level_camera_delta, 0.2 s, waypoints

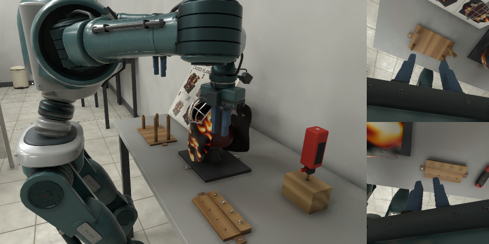R 104 278 684, 1 100 0, 73 -1 -68, 21. L -98 217 1177, 1 100 0, 59 0 -81, 46. Base. Camera 489, 1 35 94, 100 -2 0

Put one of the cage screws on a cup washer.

R500550490500517500500 L500500500500500500500 B499500500
